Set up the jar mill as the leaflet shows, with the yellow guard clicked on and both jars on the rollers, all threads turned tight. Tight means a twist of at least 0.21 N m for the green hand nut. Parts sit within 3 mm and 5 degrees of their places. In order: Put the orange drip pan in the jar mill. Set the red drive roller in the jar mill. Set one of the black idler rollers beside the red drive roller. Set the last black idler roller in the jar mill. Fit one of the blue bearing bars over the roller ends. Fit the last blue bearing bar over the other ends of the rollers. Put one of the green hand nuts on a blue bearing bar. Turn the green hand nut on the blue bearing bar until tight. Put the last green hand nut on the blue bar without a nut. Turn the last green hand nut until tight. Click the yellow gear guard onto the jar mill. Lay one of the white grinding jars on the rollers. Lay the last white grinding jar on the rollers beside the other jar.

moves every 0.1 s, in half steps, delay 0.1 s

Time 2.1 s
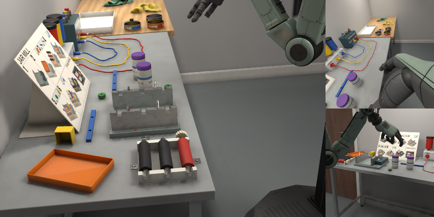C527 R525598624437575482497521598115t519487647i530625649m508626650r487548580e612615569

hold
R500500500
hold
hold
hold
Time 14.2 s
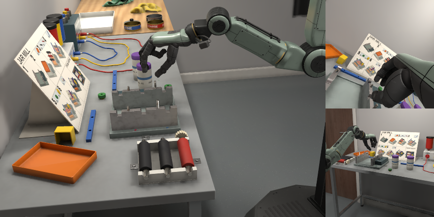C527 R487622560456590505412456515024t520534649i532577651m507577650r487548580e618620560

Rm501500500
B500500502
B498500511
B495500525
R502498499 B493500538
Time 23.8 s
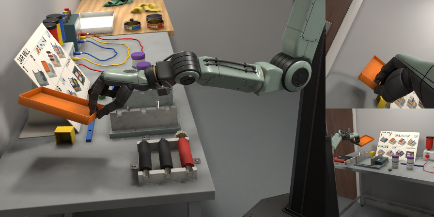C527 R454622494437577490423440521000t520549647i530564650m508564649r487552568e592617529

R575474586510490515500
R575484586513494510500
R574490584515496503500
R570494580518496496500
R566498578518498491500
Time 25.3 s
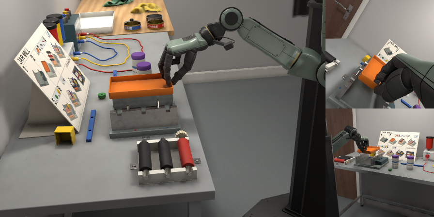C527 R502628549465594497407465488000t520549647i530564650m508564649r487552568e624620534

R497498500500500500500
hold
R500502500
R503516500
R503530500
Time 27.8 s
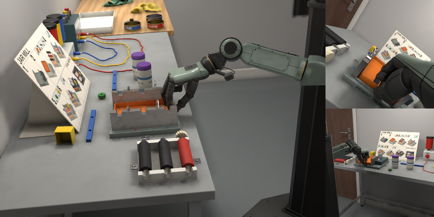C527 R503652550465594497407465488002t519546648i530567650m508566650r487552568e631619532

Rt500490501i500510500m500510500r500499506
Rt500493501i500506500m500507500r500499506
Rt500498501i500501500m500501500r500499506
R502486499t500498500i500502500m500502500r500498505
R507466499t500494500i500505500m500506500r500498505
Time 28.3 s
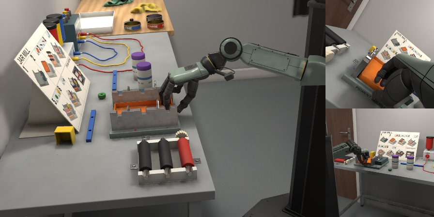C527 R503651550465594497407465488019t519537649i530575650m508575649r487550576e631618532

R509446495504502499500t500491500i500509500m500510500
R510434487512504499500t500489500i500510500m500510500
R510440474519506498500
R510454464523508497500
R509466460526506497500
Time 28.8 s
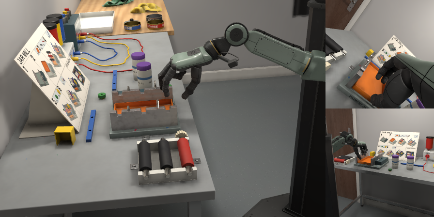C527 R506637546466594508406467488043t519525648i530587650m508587649r487548580e633618533

R508474458526502495500
R507480457526502495500
R507486454526500495500
R507490451528498493500
R508492448528498496500
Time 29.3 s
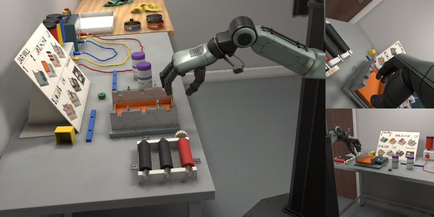C527 R508630535471590533405475483044t519524648i530587650m508587649r487548580e632619541

R508498443526498500500
R510502439522498503500
R511502436519498505500
R512508432514498512500
R513514429511500517500
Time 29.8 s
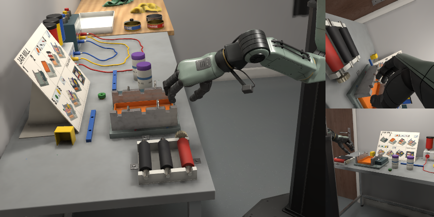C527 R511630519468579552406477477044t519524648i530587650m508587649r487548580e625619545

R513516423506502518500
R514520410497504522500
R515528399490506523500
R512534396486510511500
R509534401483514495500
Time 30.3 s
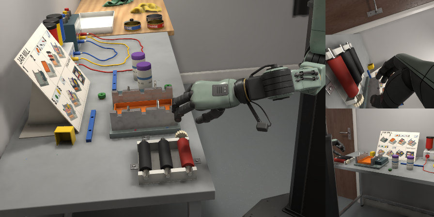C527 R514635494455572553411458481044t519524648i530587650m508587649r487548580e618620543

R506530424487512487500
R502524450492508486500
R501514476495504491500
R499504493
hold
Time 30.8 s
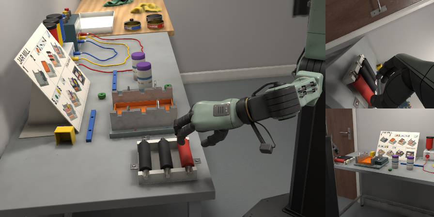C527 R516642479465579551407464492044t519524648i530587650m508587649r487548580e608620529

R500500500
hold
R499502498
R499502498
hold
R500500497
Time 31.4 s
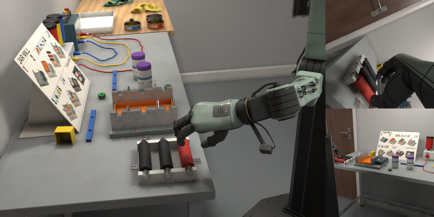C527 R516642479465579550407464492044t519524648i530587650m508587649r487548580e608620529

R500502497
R501506494
R501510489
R500508490
hold
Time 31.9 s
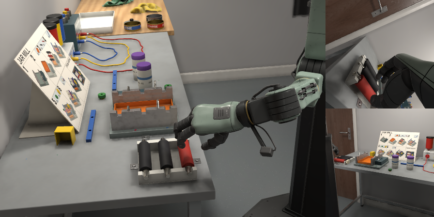C527 R516644477465579550407464492044t519524648i530587650m508587649r487548580e608619528

hold
hold
R493516511
R488532520
R484538525
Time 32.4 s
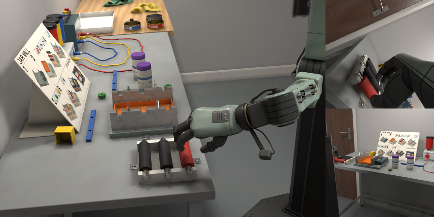C527 R515647478465579550407464492044t519524648i530587650m508587649r487548580e608619528

R484538525
R486532521497498500500
R490522513
R495510507500500500500
hold
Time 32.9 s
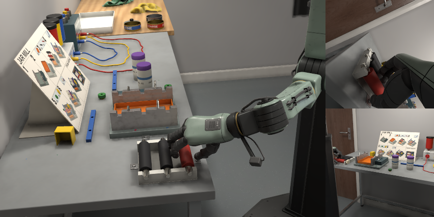C527 R511655483465580549407465492043t519525648i530587650m508587649r487548580e609620532

R500502500
hold
Rt501501500i500499500m500499500
R500500500t501505500i500496500m500496500
Rt501508500i500493500m500492500
Rt501511500i500490500m500490500
R500500500t501502500i500499500m500499500
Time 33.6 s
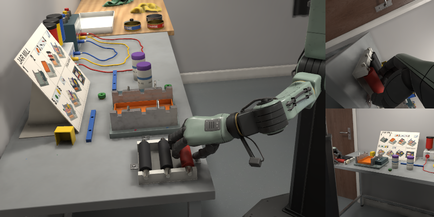C527 R511655483465580550407465492032t519531648i530583650m508582649r487548580e609620531

Rt502517495i499492498m500494497r500500497
Rt504537485i498482494m499484492r500500496
Rt506547477i497475491m499478490
Rt506545478m499478490r500500496
Rt506547476i497471489m499475489
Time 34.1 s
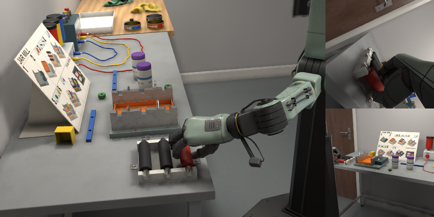C527 R511655483465580550407465492025t520536647i530582650m508580649r487548576e609620532

Rr500500497
R500496500r500501497
R500478500r500501497
R498454501500500503500
R496430508503496510500t506546477i496473490m499476489r500501497
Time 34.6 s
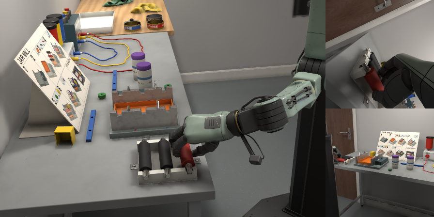C527 R511652483465580550407465492025t520536648i531581650m508579649r487549571e609620532

R494412518509494518500t506545478m499477490
R484408541516494523500
R473414562519498524500t505543480i497474491m499478490r499502499
R459428581517506512500
R450444592513512500500t505542480i497475491
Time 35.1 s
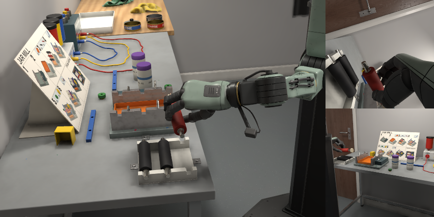C527 R506629495452567557414451484025t520536648i531581650m508579649r486551568e612620536

R445460599511516494500t505542481i496476492m498479491
R444474603509516493500t505541482
R444486607507516492500
R444498607502512493500
R450512598492502496500
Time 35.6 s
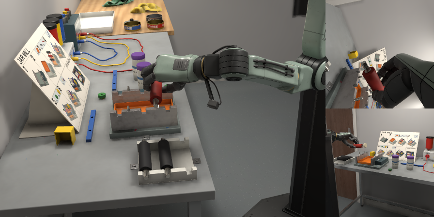C527 R491621524465565568409458493025t520535648i531581650m507579649r486552567e609620535

R460524588483494501500
R468534576479488506500t504540482m500481491
R474544564476482511500
R485548545479484512500
R493544526488492507500
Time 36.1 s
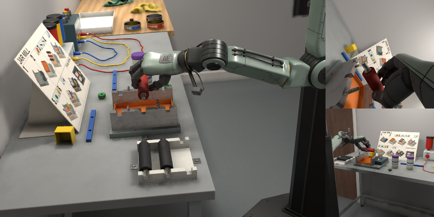C527 R481630545457574552411454493025t520535648i531581650m507579649r486552567e613620538

R496532508
R498514501
hold
hold
hold
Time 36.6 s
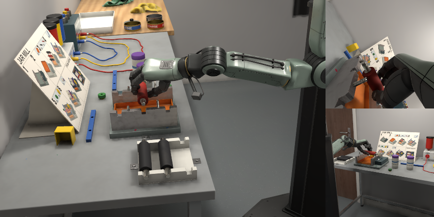C527 R480635547455575548412452492025t520535648i531581650m507579649r486552567e616620538

R500508497504500502500
R501518494508498504500
R501520494
R500520497
R502520499
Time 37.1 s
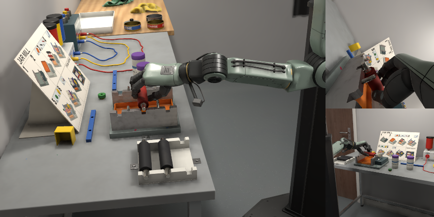C527 R479639546453573550413451490025t520535648i531581650m507579649r486552567e617620538

R502518499
R502510499
hold
R500500500
hold
R500502500t502531488i498482494m500486494
R500500500t500511497i499494498m500495498
Rt500499500i500501500m499500500
Rm500501500
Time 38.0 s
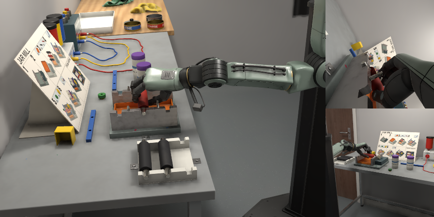C527 R480642546453573551413451490026t520535648i531581650m507579649r486552567e618620538

R500502500
Rt500500499i500501500m500501500
Rt500498500i500503500m500503500
Rt500492500i500507500m500507500r500498503
Rt500491501i500507500m501510500r501497507
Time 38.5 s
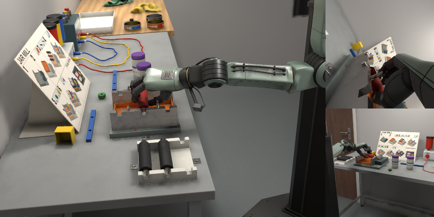C527 R480642546453573551413451490032t520532648i531584650m507582649r486552567e618620538

Rt500494501i500504500m501505501r501497508
R502496499i500499500m501501501r500499507
R508486491m500498500r500500505
R516474482i500498500
R521458476497500500500i500499500r500500502
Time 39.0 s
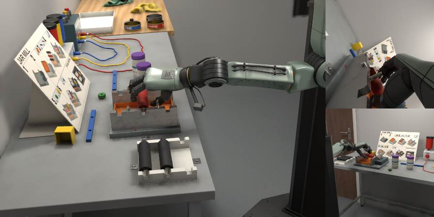C527 R480641545453573550413451490046t520524649i531589650m508589650r486549578e618620539

R525442473496498501500
R530428464495492507500
R533420451493488511500
R538432432489488511500
R540454415486488508500
